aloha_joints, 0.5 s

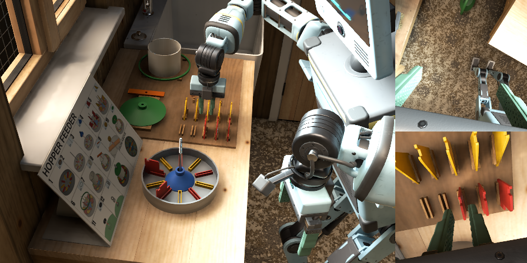R joints 127 66 -119 123 89 -75 -19, 395 -314 103, 0 1 -100, -97 25 0, 22. L joints 17 126 26 110 131 -94 31, 358 375 398, 0 0 -100, 0 -100 0, 110. Torso joints 458. Base. Camera 633 862 1082, -13 -73 -67, -99 15 4
[0.292, 2.204, 0.446, 1.912, 2.288, -1.647, 0.539, 1.00, 2.215, 1.149, -2.069, 2.153, 1.547, -1.307, -0.336, 0.20, 0.458, 0.000, 0.000, 0.000]

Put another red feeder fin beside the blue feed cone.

[0.291, 2.205, 0.446, 1.912, 2.288, -1.647, 0.539, 1.00, 2.189, 1.148, -2.076, 2.147, 1.524, -1.288, -0.331, 0.20, 0.458, 0.000, 0.000, 0.000]
